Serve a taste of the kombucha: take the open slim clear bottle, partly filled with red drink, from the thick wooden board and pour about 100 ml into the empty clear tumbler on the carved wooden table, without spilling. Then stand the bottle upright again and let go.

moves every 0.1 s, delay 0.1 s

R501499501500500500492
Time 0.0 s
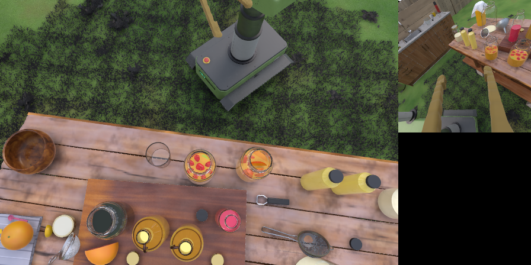C575 R525653367562562452430516431096e569558501

R501499498
R501501494501501501500
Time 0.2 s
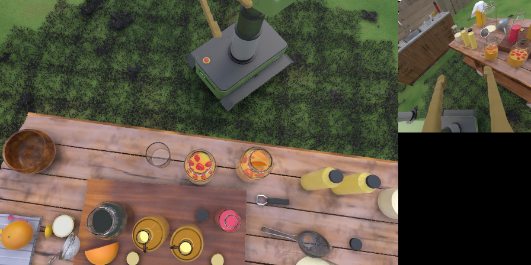C575 R525653367562562452430516431096e569558501

R500504485502502502500
R500507477504504502500
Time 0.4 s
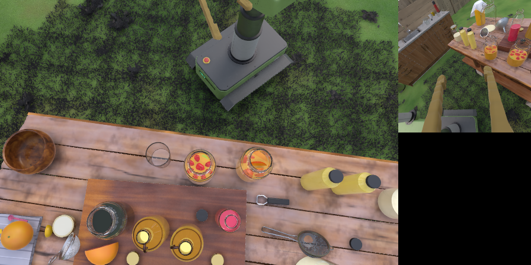C575 R525653365561563452429516431096e569558500

R500510466505505503500
R499513458505507504500
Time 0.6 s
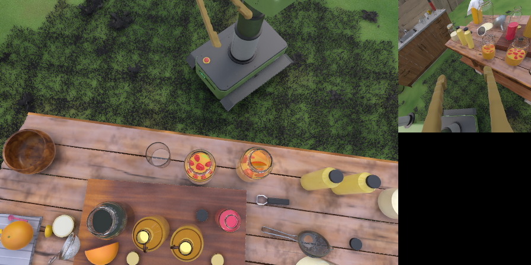C575 R524656356558567453426518435089e565558495

R498514453504508505500
R498514451504509505500
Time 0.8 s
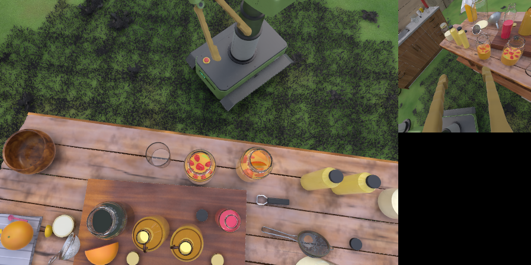C575 R524659346553570452422518440088e561559489

R498514450503510505500
R498515450502510505500
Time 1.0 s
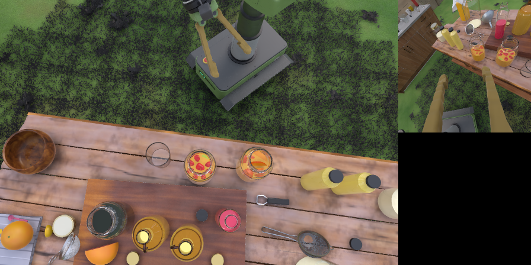C575 R523662338549573452419517444088e560559486

R498514451501510505500
R498514451501510505500
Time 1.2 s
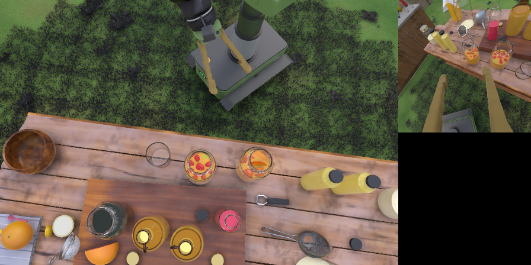C575 R523665327543575450415515450088e557560479

R499515451500510504500
R498515450499511504500
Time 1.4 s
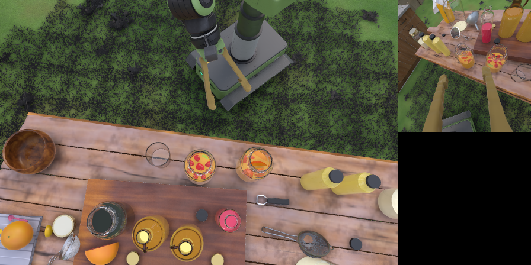C575 R522669316537577448411513457088e555562472

R498515450498511504500
R498515451497511504500
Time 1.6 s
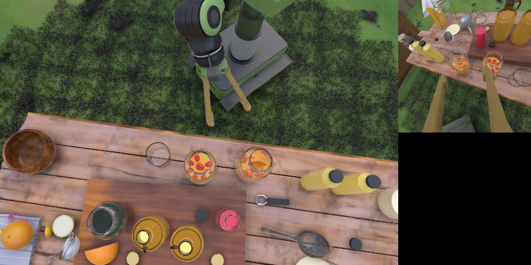C575 R522673303529578444407510465088e553565461

R498515450496511504500
R497515451496511504500
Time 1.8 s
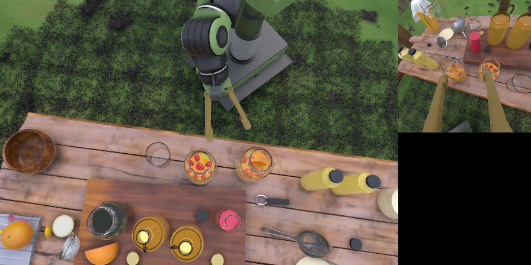C575 R521677291522577440404506472088e552568454

R498516451495510503500
R498516452494510503500
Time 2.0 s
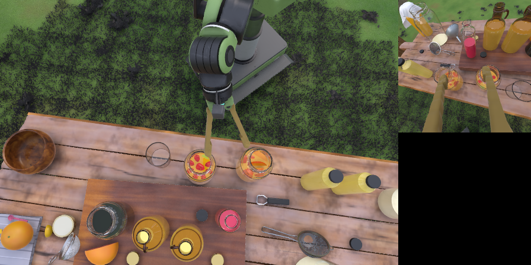C575 R521680281516576437402504479088e552572446

R497515458494509502500
R499512466495507501500
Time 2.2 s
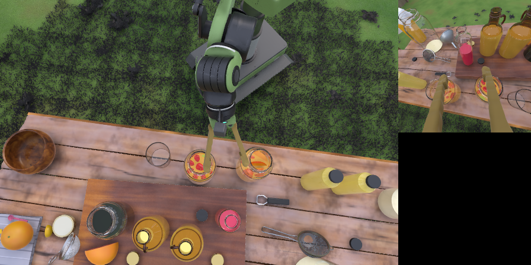C575 R520683273512574434401502485088e551574442

R499508475496506501500
R499505484497504501500
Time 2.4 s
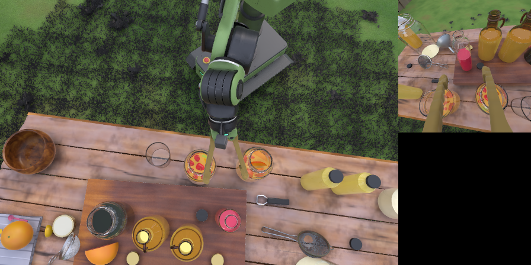C575 R519686265507571430400501490088e551578435

R501501493
R501500498
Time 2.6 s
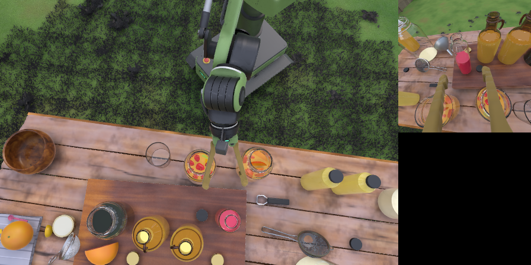C575 R519687263506570429400500492088e551579433

R501499500
hold
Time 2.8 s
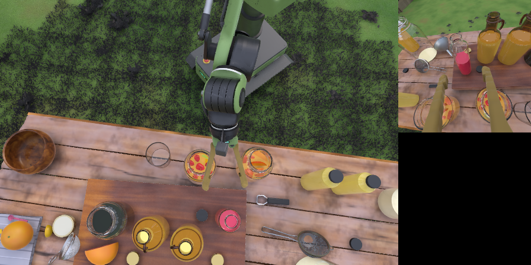C575 R519687263506570429400500492088e551579433

hold
hold
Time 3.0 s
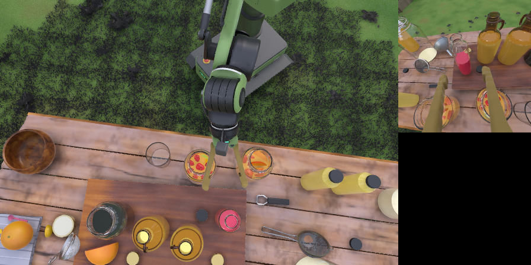C575 R519687263506570429400500492088e551579433

hold
R502498501
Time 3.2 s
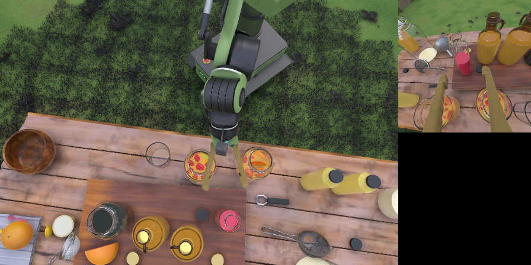C575 R519687263506570429400500492088e551579433

R502497501
hold
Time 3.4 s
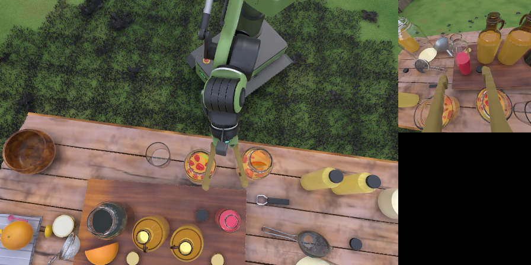C575 R519687263506570429400500492088e551579433

R501499501
hold
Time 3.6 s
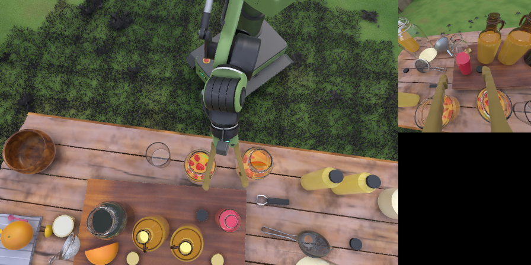C575 R520687263506570429400500492088e551579433

R501499500
R502500497
